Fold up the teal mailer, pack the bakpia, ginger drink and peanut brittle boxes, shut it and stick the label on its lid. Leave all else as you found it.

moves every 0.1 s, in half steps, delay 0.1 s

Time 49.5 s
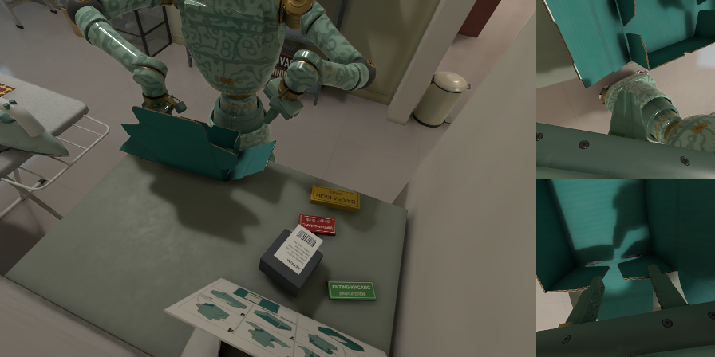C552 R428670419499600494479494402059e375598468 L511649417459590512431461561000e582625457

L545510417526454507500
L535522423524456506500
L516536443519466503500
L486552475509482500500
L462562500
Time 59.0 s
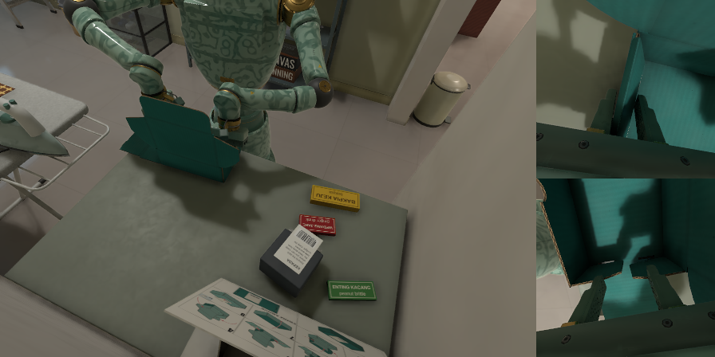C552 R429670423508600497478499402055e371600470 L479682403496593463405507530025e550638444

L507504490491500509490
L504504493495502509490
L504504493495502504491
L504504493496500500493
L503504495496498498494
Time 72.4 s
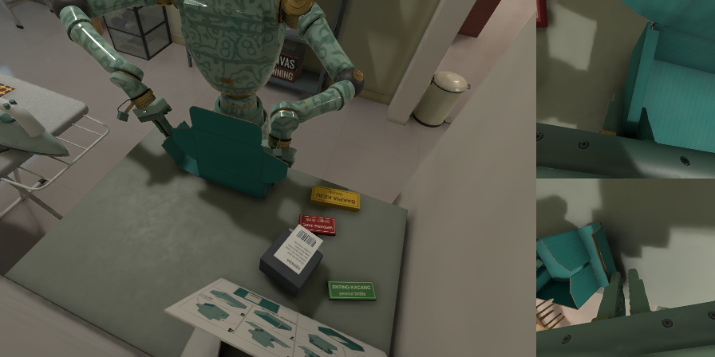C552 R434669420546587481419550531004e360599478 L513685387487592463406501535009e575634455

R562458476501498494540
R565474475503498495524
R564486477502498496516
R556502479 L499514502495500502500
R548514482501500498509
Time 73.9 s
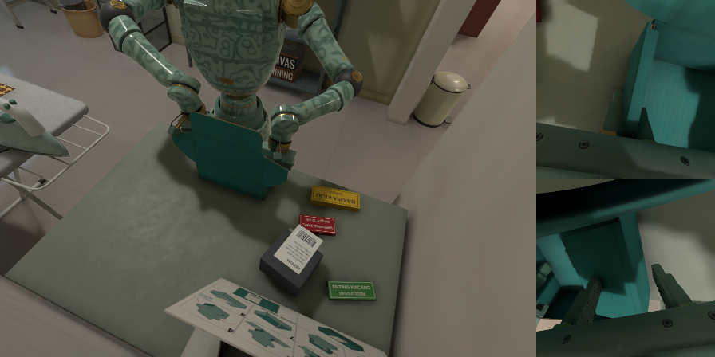C552 R465674408518598495408519535066e407598458 L513686387488593465406501535009e574634454

R495536497495500536500
R494538495484502535490
R490536493476502533500e533514501
R488528494473502527490e513520500
R483518494472502519500e496514500
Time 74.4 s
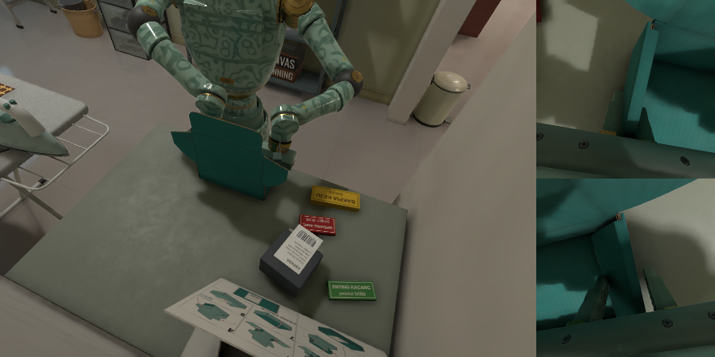C552 R464683407487598484407494536037e419601458 L513686387488593465406501535009e574634454

R482508495475502514486e489504499
R479504498479500510500e483500498
R479508496482500509490e488492501 L499514502496500500517
R484506496487498500490e485492499 L501510503
R493508496492498494492e479500501 L499504502
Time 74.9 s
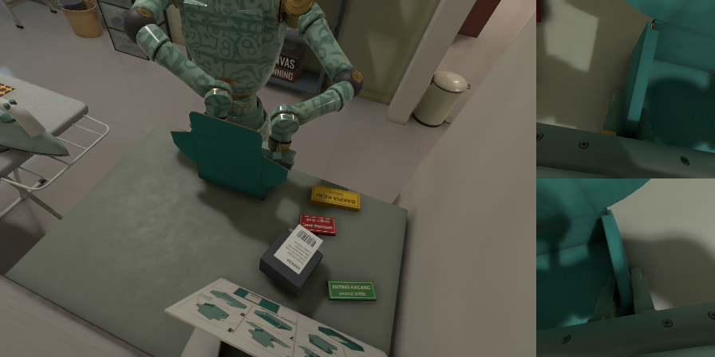C552 R462683407483592464407497536014e414600458 L513686387488593465406501535009e574634454

R493506496497498496486
L499504502
hold
R495506497498500499500
hold
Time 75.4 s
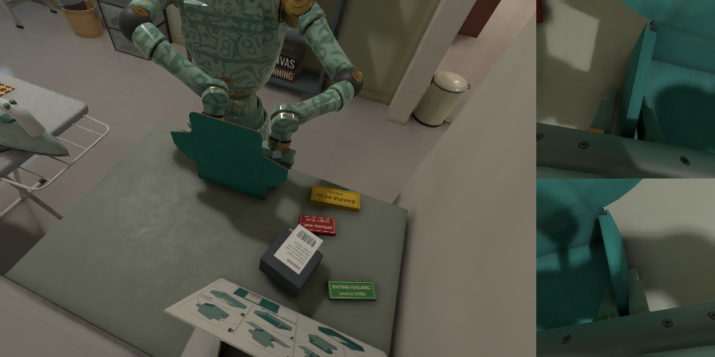C552 R461683407486592462406500535008e412600458 L513685387488593464406501535026e574634455

hold
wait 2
R495510497498502499510
R495512497498502499504
R495518497
R498516499498500499495
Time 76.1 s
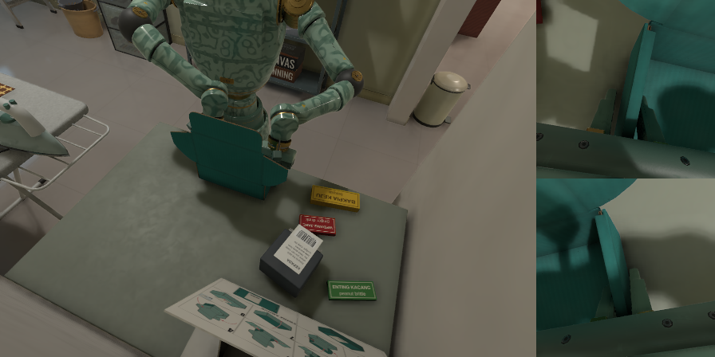C552 R461685406486591462406500535013e412601458 L513685388488592464407502535026e574634455

R497514501
R497518501
R497520501
R497524501500500500497
R497534501500500500505
R496544503
R496548503
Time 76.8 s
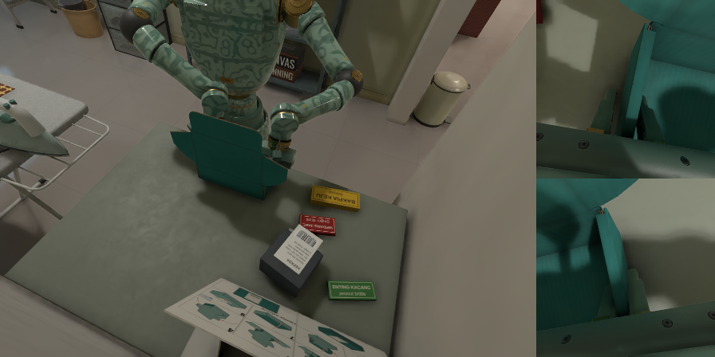C552 R461685406486591462406500535009e413602458 L513685388488592464407502535026e574634455

R496550503500500500510
R496552503500500500504
R495542497
R495542497
R494542495
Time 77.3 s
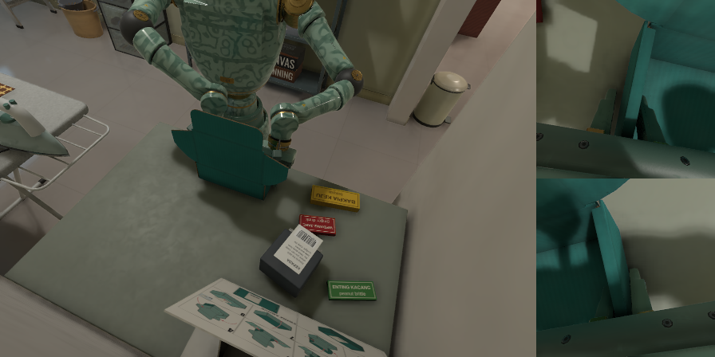C552 R461687407488593465406501535013e412604458 L513685388488592464407502535026e574634455

hold
hold
R496522500496500503500 L501508498497500501497
R496506503501500498497 L503510499496502500500
R497502501498500499500
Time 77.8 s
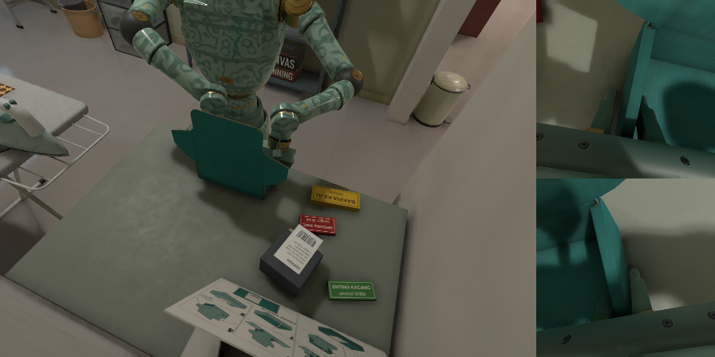C552 R462687408489594468406501535013e411603458 L513685388488592463407502536023e575634455

L504510502498500499497
R498502499
L502510501497500501497
hold
L502510501497502501497
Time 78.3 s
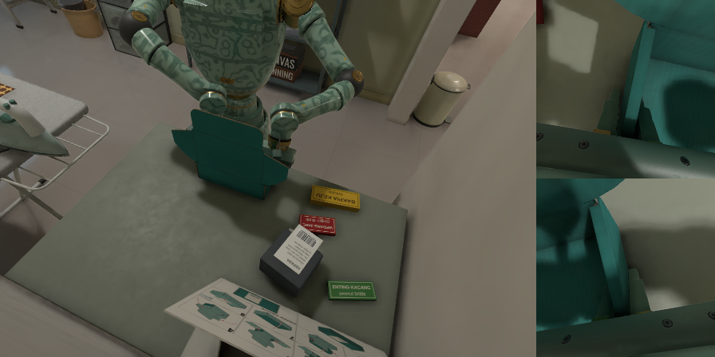C552 R462687408489594468406501535010e411603458 L513685388488592463407503536017e575634455

hold
L502510501500500500497
hold
R494500499 L499506502497500501497
R479482505 L484488510
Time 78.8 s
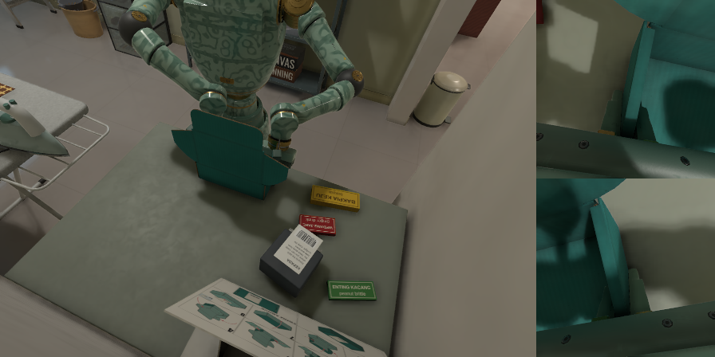C552 R462687408489594468406501535010e411603458 L513685388488592463407502536010e575634455

R461464511497496501500 L468470519498498499500
R440464516498496499497 L448468527498496499500
R428480522498494499509 L437484535498496499500
R422490525501494498500e422474516 L431494539498496499496
R422490525501494498500 L431496539499496497509
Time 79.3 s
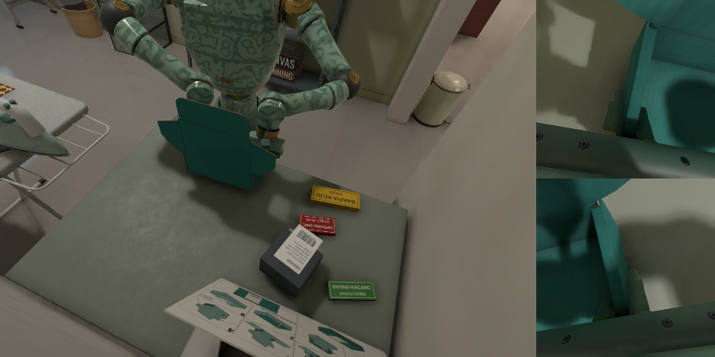C552 R448682412490593466405501531010e395595461 L500680394489592462405502531009e568635451

R423492528501494498500 L431496539499498497500
R421494527501494498500 L428498539498498499500
R421496527501496498500 L428500539498496499509
R421496527501496498500 L429502538498496499500
R421496527501494498500 L429502538500496500500
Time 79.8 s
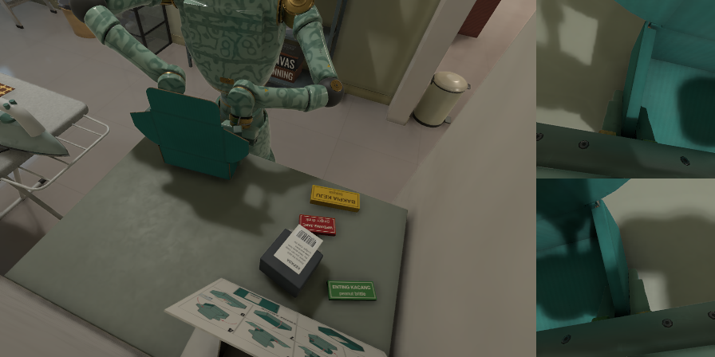C552 R428681419492593465403501526010e375593469 L481679404492592461403502526010e553638445

R427498523 L436502537498496499500
R454498515501498498500 L460502525
R483498507
hold
R500496500
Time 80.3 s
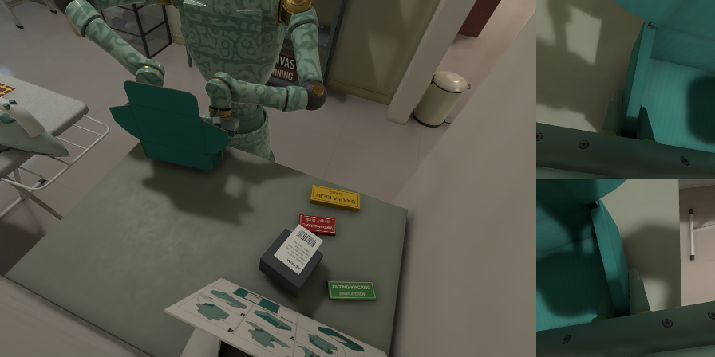C552 R416681423493593465403501523010e366593474 L469679410492592461403502523010e544640444

hold
R497496501501500498500 B501501499
B503503498
B506506497
B509508496
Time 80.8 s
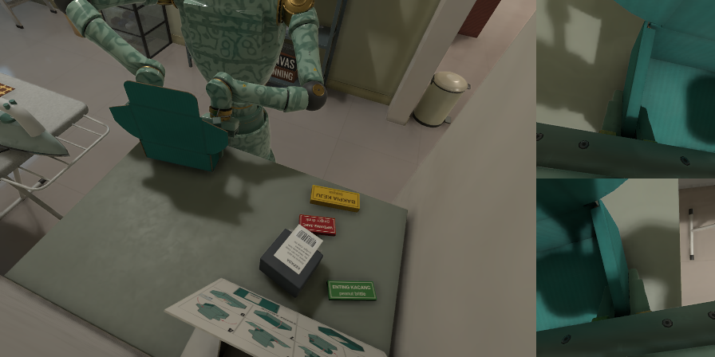C552 R416680422493593465403501523010e367592473 L469679409492592461403502524010e545640442

B511510495
B513512493
B515514492
B517516491
B519518491
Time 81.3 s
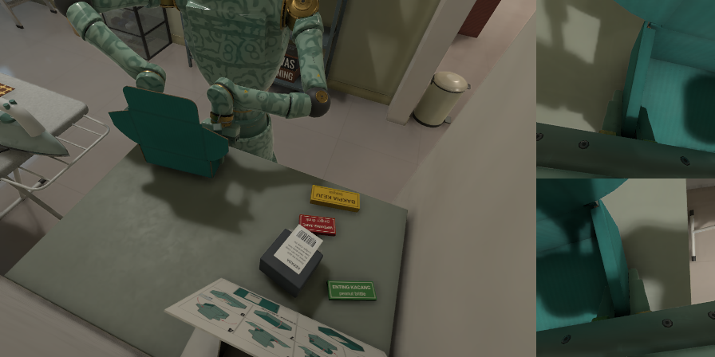C552 R418680415492593465403501526010e370592467 L471679401491592461403502526010e547640431

B520519490
B522520489
B523521488
B523522488
B524523488
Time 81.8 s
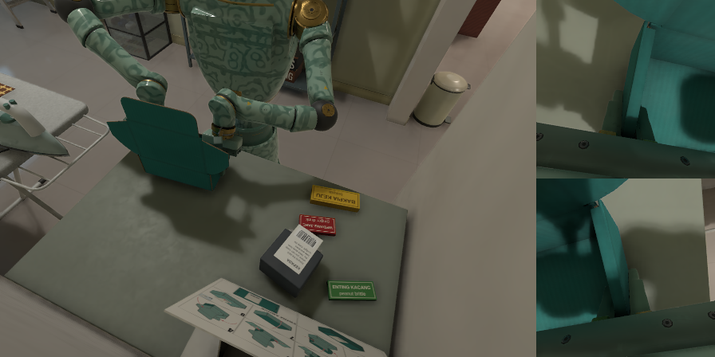C552 R420681404490593466404501529010e375592458 L473679388489592462405502530010e550640415

B525523487
B524522487
B524522488
B523522488
B522521488
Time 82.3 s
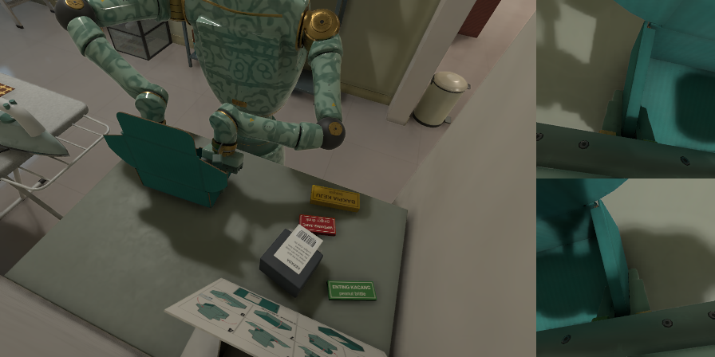C552 R423681391489593466406501534010e380592447 L474679373488592462406502534010e553640396

B522520489
B521518490
B519517491
B516516492
B514514492
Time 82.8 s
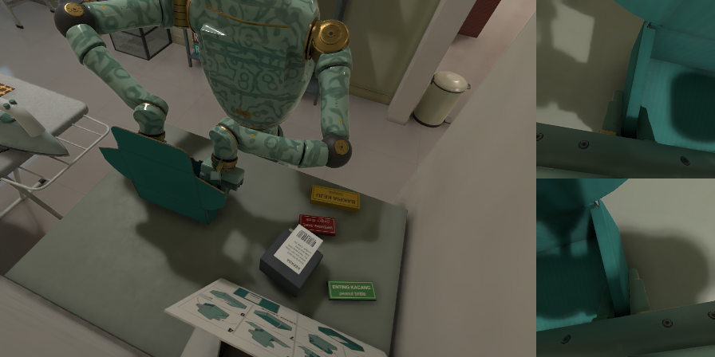C552 R424681380487593467407501538010e383592438 L475679360486592463408502538010e555640380

B513512493
B511510495
B508507496
B505505497
B503503498
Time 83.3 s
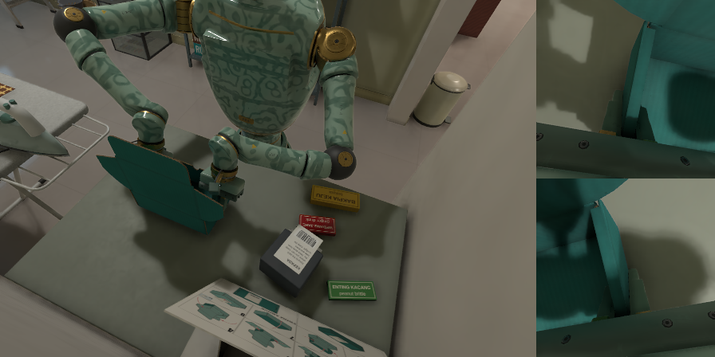C552 R425681375487593467408501540010e385592434 L475679353485592463408501540010e555640373

hold
hold
hold
R510508516500500500500 L509504518500500500500
R518520527497498501500 L516514531501498498500
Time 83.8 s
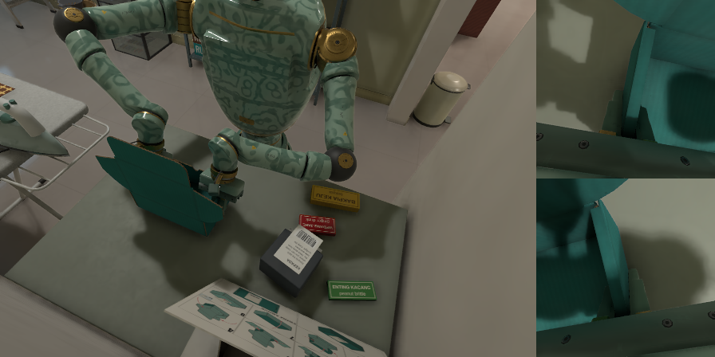C552 R425681375487593467408501540010e385593434 L475679353485592463408502540010e556640373

R517530524 L515524528
R511534514 L509530518503500499500
R506524505 L503522511
hold
hold
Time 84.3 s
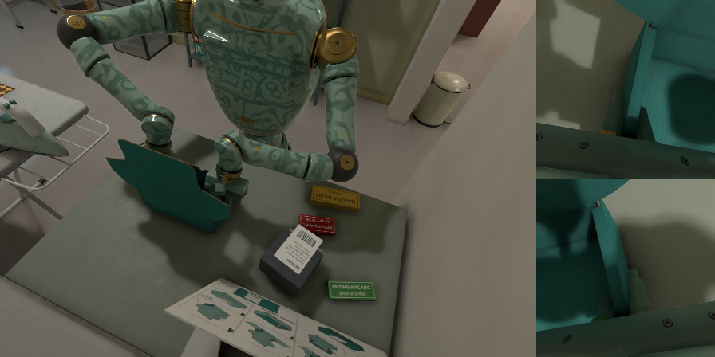C552 R428686379487593467408501539010e385596433 L478685358486592464408501539010e558643374

L496500503
R503508504497500501516 L496500503498502499516
R502506501 L499498502
R500496500500500500500 L501494503501502498500
R501464503508498497500 L501464503512504495500
